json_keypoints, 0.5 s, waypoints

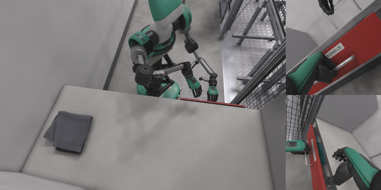R 475 -88 916, 10 -1 -99, 99 -11 10, 70, tips 15 4 125, 21 89 125, 4 89 126, -13 89 121, -28 92 108. L 582 23 719, 36 -52 -77, -44 63 -63, 0, tips 16 -40 123, 19 -50 123, 4 -47 122, -12 -50 121, -28 -55 110. Base. Camera 709 -722 1950, -40 29 -87, 68 72 -8
{"right": {"points": [462.8, -87.5, 1035.9, 430.6, -83.1, 912.0, 519.3, -93.4, 921.0], "thumb": [14.9, 4.4, 124.6], "index": [20.9, 89.1, 125.4], "middle": [4.1, 89.2, 125.6], "ring": [-12.6, 89.4, 121.5], "little": [-27.8, 91.6, 108.4]}, "left": {"points": [538.2, 85.6, 812.0, 577.3, 29.3, 713.0, 586.1, 16.7, 725.7], "thumb": [15.9, -40.1, 123.0], "index": [19.5, -49.8, 123.4], "middle": [4.1, -47.4, 122.4], "ring": [-11.9, -50.3, 120.8], "little": [-28.3, -55.2, 110.1]}, "base": [0.0, 0.0, 0.000]}

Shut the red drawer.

{"right": {"points": [462.4, -87.4, 1036.1, 430.1, -83.0, 912.2, 519.0, -93.3, 921.3], "thumb": [15.0, 4.1, 124.6], "index": [20.8, 89.3, 125.4], "middle": [4.0, 89.0, 125.6], "ring": [-12.6, 89.6, 121.5], "little": [-27.8, 90.7, 108.2]}, "left": {"points": [545.4, 78.8, 816.3, 584.8, 22.3, 717.4, 593.8, 9.7, 730.3], "thumb": [20.4, -74.3, 103.6], "index": [19.7, -34.9, 115.7], "middle": [4.6, -43.2, 119.9], "ring": [-11.6, -47.6, 119.6], "little": [-27.5, -50.3, 108.6]}, "base": [0.0, 0.1, 0.000]}
